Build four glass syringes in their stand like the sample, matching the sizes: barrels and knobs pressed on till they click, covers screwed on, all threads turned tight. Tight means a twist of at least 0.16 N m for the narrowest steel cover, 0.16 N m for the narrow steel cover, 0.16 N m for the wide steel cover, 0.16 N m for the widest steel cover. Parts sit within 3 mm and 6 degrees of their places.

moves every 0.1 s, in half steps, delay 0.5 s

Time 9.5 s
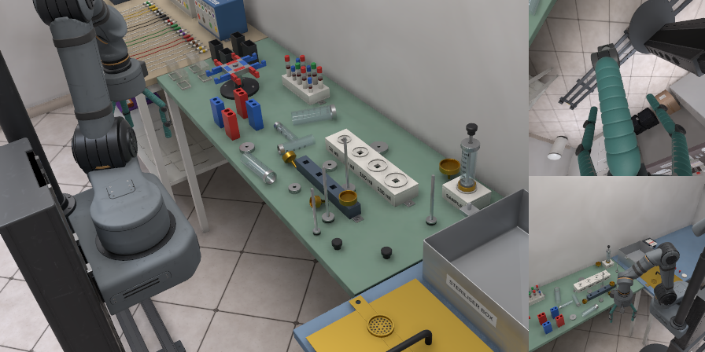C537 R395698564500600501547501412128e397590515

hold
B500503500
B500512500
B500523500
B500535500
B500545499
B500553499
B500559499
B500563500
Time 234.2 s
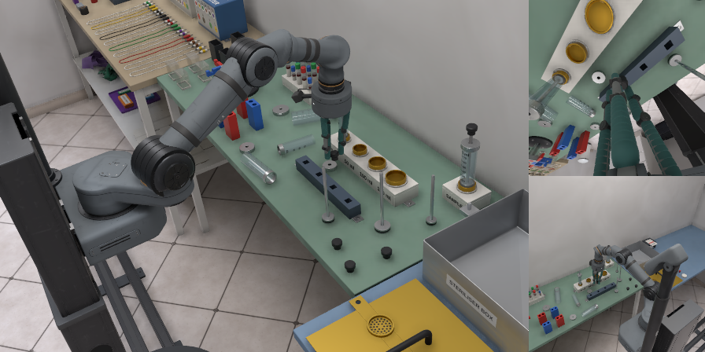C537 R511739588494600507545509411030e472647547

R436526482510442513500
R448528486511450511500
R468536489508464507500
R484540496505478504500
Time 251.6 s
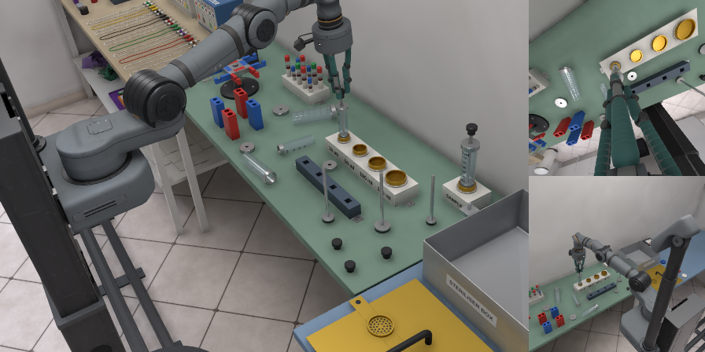C537 R523713622507600504568498427024e474642580

hold
R498496499
hold
hold
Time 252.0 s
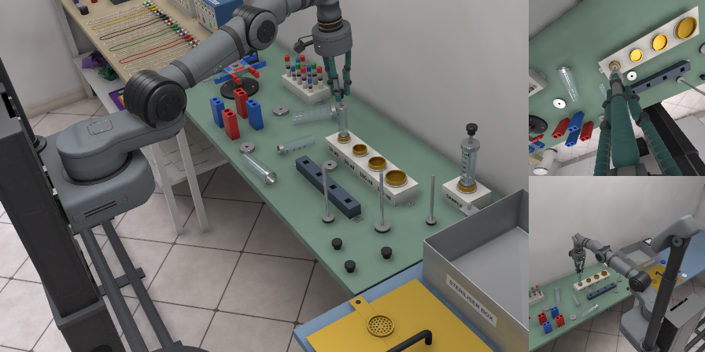C537 R522717621506600503568498427029e474644581

hold
hold
hold
hold
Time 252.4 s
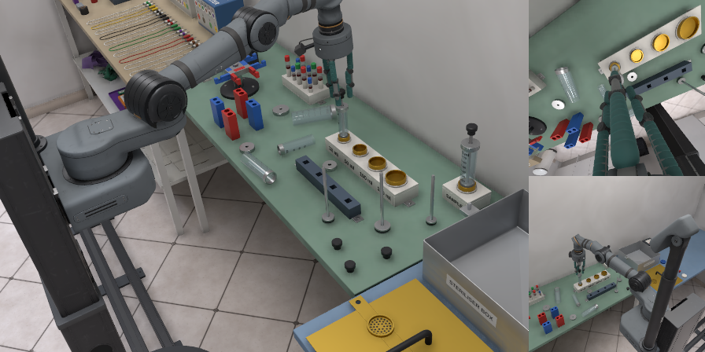C537 R522717621506600503568498427039e474644581

R502502501
hold
hold
hold
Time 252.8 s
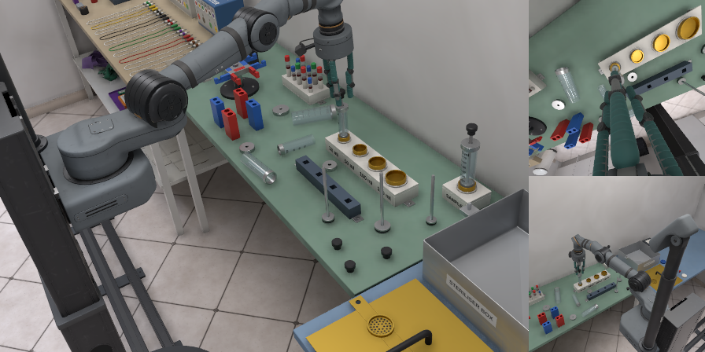C537 R523718622506600503568498427039e474644581

R497472501500500500540
R493442497500500500540
R471436486500494500540
R444452472499488502500
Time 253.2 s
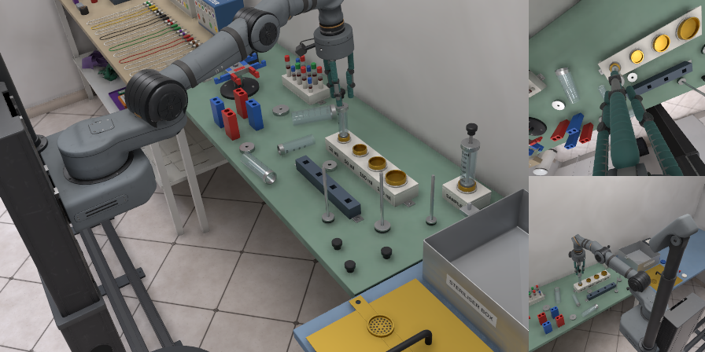C537 R523718622506600503568498427039e475644581

R421480461499486502500e458418436
R406506459499484504500e449430437
R399522463497482503500
R398528464496480505500
